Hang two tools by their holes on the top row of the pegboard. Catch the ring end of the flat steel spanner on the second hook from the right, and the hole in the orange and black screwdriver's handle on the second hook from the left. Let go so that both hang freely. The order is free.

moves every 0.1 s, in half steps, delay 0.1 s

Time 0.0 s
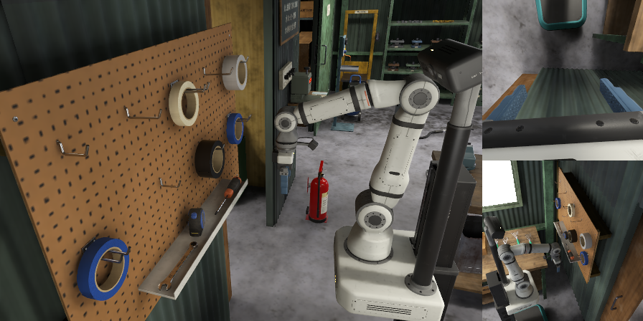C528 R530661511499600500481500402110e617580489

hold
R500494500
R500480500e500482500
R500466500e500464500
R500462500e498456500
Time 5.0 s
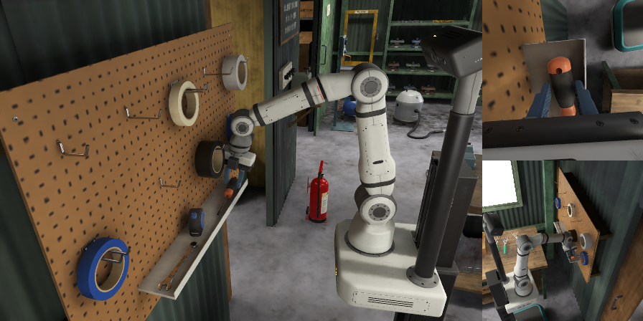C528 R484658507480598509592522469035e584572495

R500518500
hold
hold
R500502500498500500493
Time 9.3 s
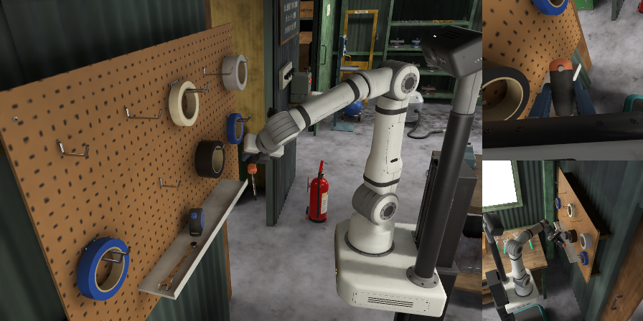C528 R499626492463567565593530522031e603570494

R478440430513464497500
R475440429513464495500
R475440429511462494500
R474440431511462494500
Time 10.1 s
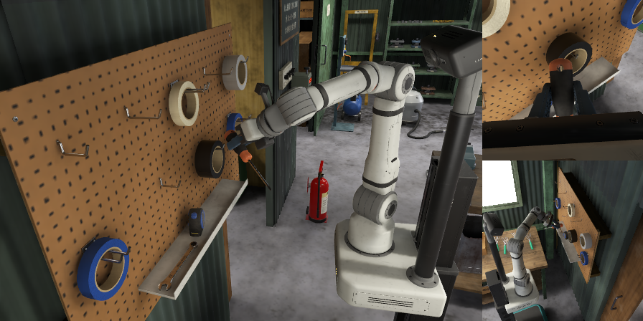C528 R490601463437560549569516570031e599570492

R475440429511464496500
R473442429511464494500
R473442429513462495500
R475440429513462497500
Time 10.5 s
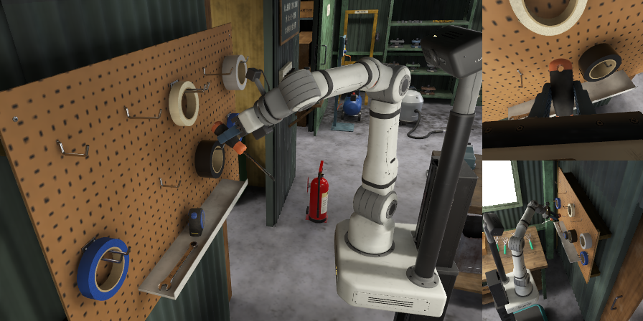C528 R484589448427558537549507587031e595571487

R475440429511464496500
R475442427511464496500
R473444427513462497500
R477442427513462497500
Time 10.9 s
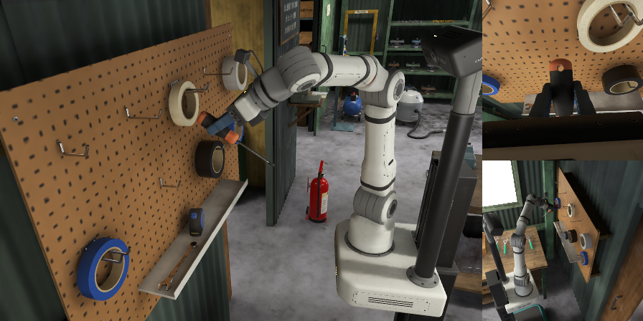C528 R479577433422558522525497597031e588572481

R478440430511464494500
R477444429511464494500
R473450437511468496500
R470466459506478499500
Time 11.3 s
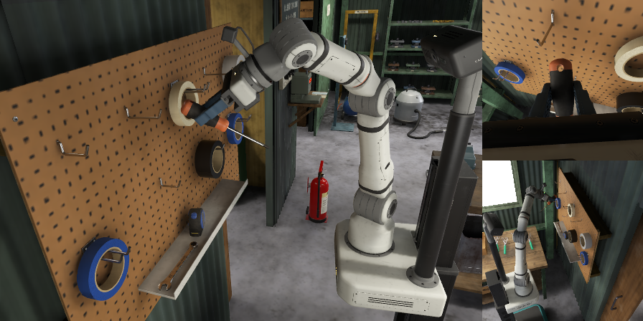C528 R474565418420560507499488599031e579575471

R469480483504490501500
R478492497
hold
hold
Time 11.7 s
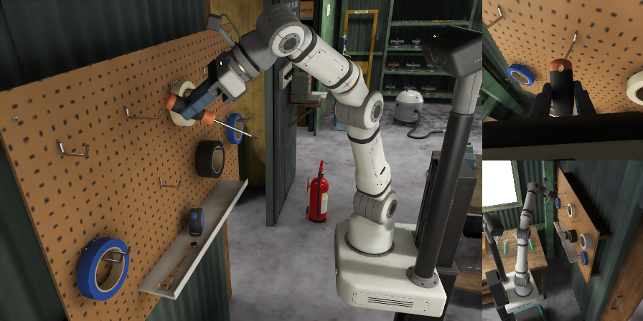C528 R469560413420560501489484598031e570580464

hold
hold
R494496501
R488494499498500498500
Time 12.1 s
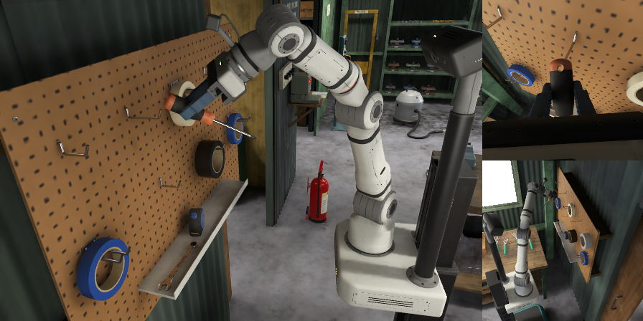C528 R469560413420560501489484598031e570580464

R485496501
R486500499
R492502500
R496506501
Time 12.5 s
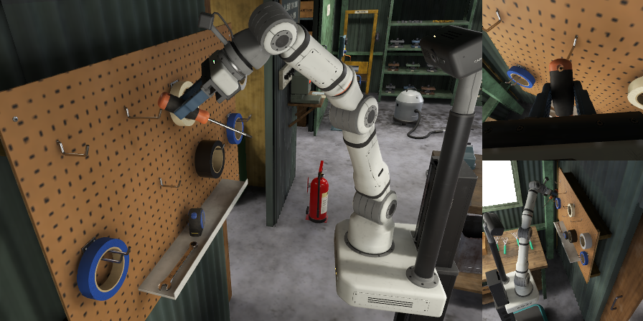C528 R466560413421561500489485598031e566582462

R494510501498504500500
R494510501494508501500
R493512496491514502500
R493512494489520504500
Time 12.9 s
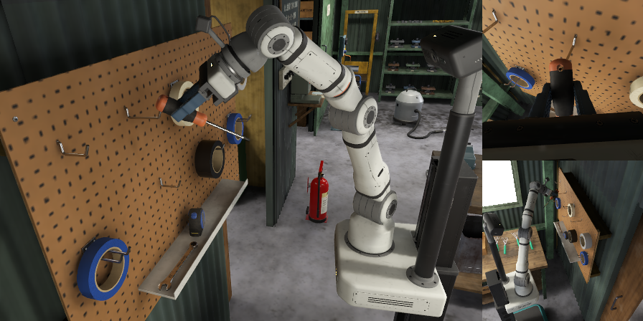C528 R465561413421561501492487599031e566582462

R495512493487526505500
R493510492486530507500
R495508493488532510500
R495506493488532510500
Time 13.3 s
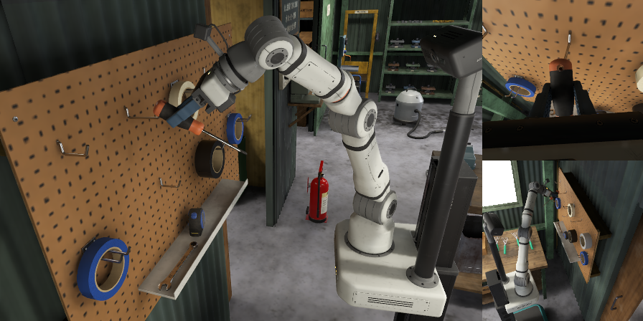C528 R463564412419558510509496600031e565584458

R497504493490526508500
R498502498494518507500
R500500500
hold
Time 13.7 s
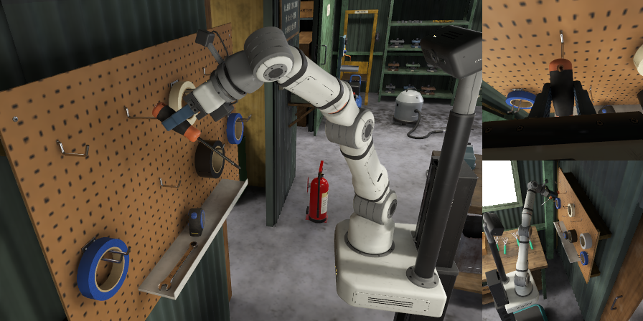C528 R462565410419555521527504596031e562588453

hold
R500500500
R500500500500500500521
hold
hold
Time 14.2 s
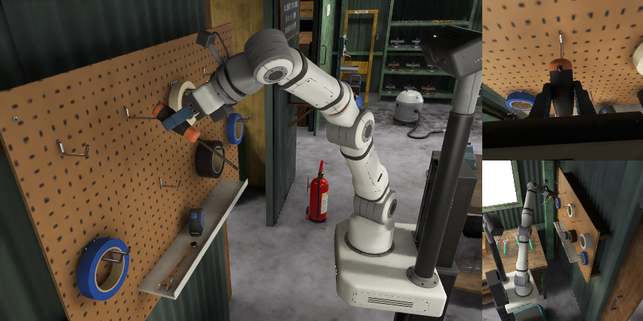C528 R462565410419554522528504596031e562588452

hold
hold
hold
hold
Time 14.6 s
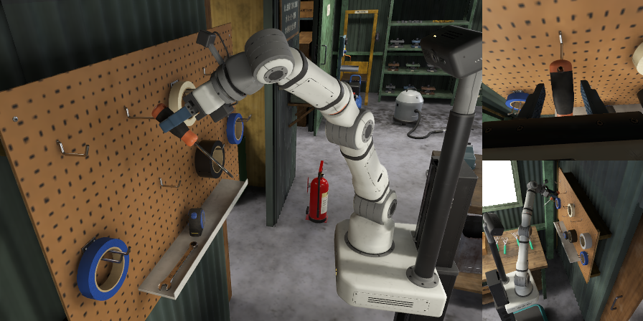C528 R462565410419554522528504596052e562588452

hold
R517496496
R537492490
R567488484498502500500
R586492482494504499500
R595512488486512497500
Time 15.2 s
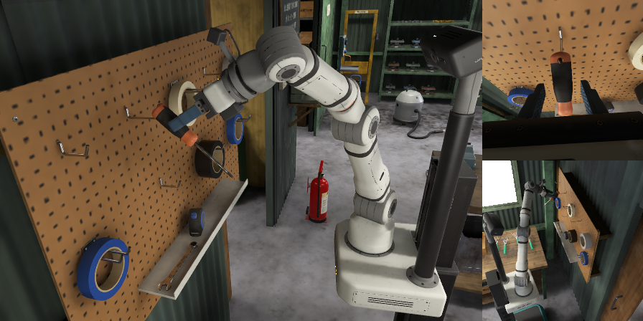C528 R469564408419554522528504596052e566585454

R597534499477520495493
R592554510473526492500
R584564518473528490500
R572572526473528490493
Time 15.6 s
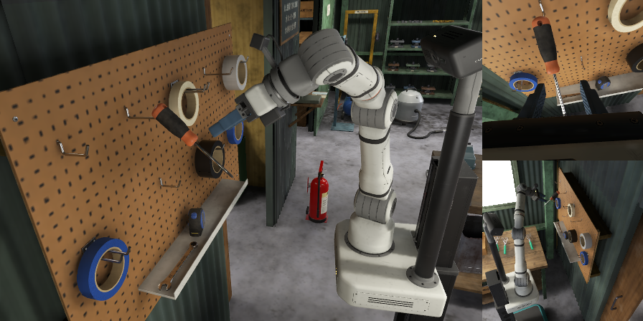C528 R489569408423559523540516590047e579578462

R560578534473528490500
R550584542472528488493
R541588546474528486500
R531590548477530485493
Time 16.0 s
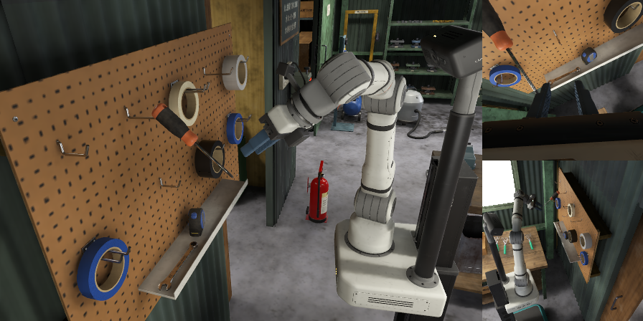C528 R502585414432569525558529576033e588573474

R520594547477530485500
R510596549477530485500
R501596551479530485500
R491594549479530485500
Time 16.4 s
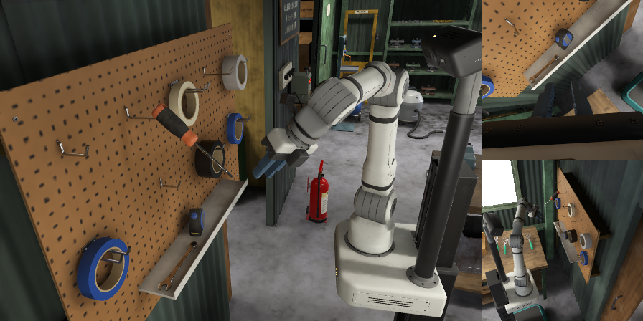C528 R506605424445579526575534557026e593571482

R482594543481532486500
R473592537481532484500
R465590529483532484500
R455582521483532484500
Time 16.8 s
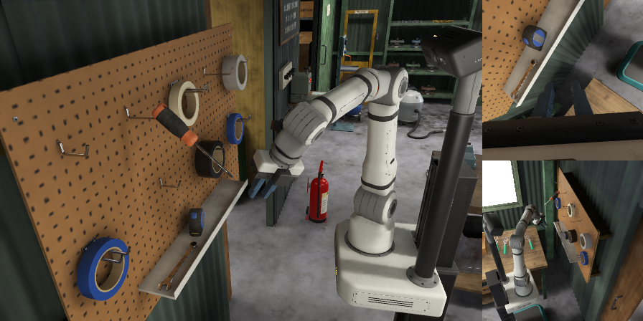C528 R503624433460588525589531534026e592571484

R446578513485532484500
R436570500487534485500
R431566489486534487500
R424556475486534487500
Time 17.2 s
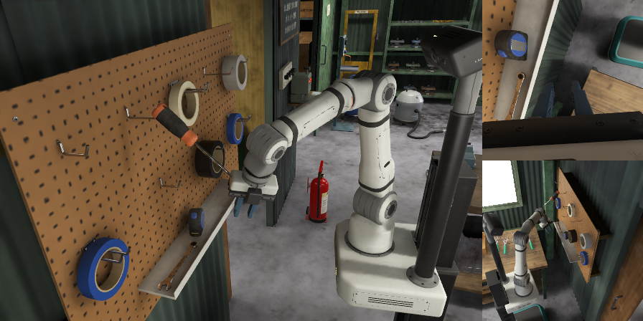C528 R492640436475594522597523509026e580574478

R418548464488534487500
R415536449491534486500
R413530438492532488500
R416522437492528490500
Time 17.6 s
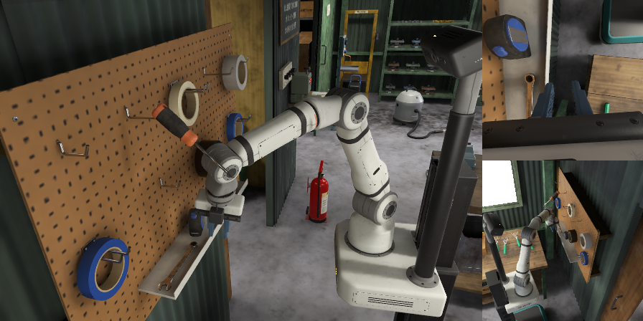C528 R476650429490598519598513483026e559583467

R422518446493522492500
R439516472497514495500
R456516496
R478508507
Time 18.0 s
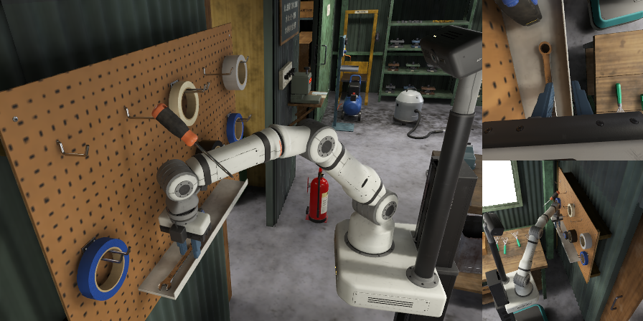C528 R460655418500599516594506467026e540600457

hold
hold
hold
hold
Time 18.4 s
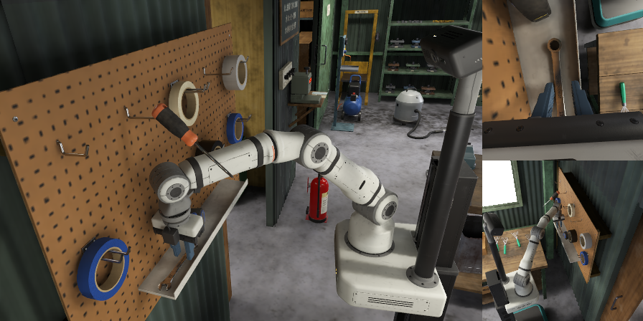C528 R457656419499599516594506467026e537602457

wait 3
R498510502
R493520503
R491526504
R491524504
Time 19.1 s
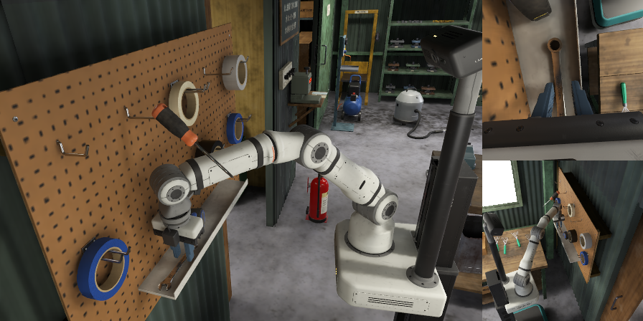C528 R457658419499599516594506467026e537602457

R495516503
hold
hold
R502500500500500500474
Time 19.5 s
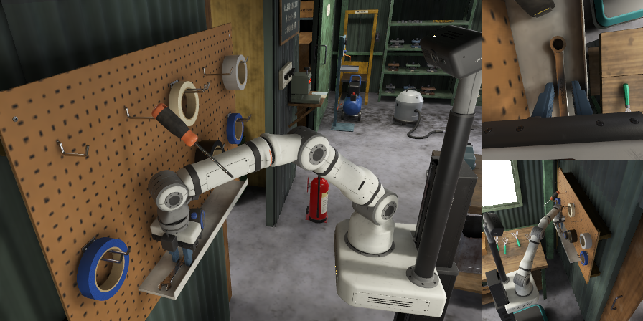C528 R455661420499599516594506467026e536603457

hold
R500500500
hold
hold
hold
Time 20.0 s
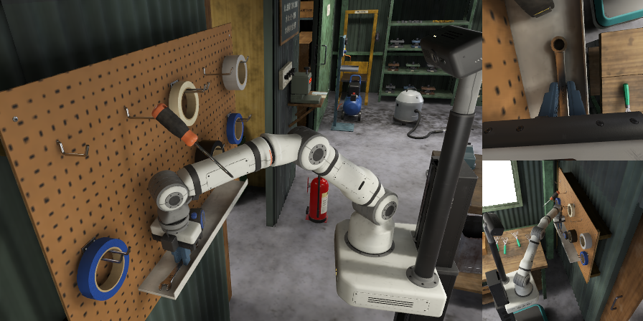C528 R455661420499599516594506467013e536603457

R502498500
R502486500
R509472498
R522458493
R537452488
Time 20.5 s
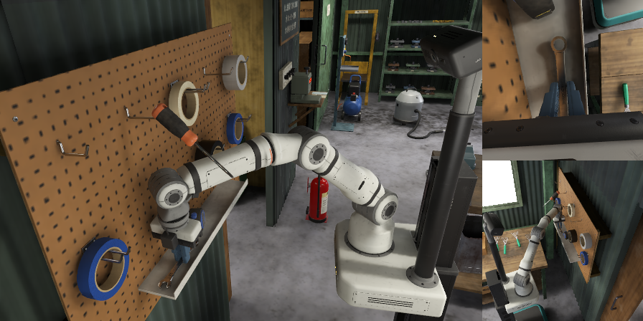C528 R456659420499599516594506467012e537603457

R540458486
R533472489
R515488495
R504496499
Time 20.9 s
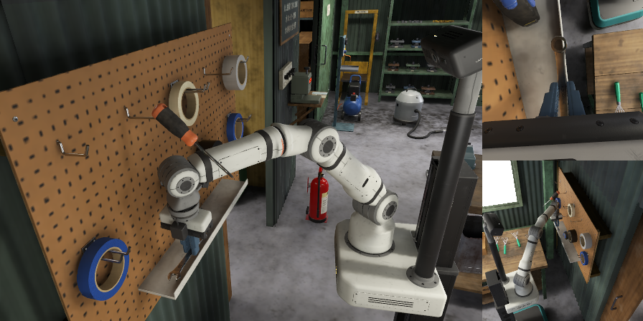C528 R463651417499599516594506467012e542598457

hold
hold
R514500513500496502500
R528502531501488504500
R547500555503480507500
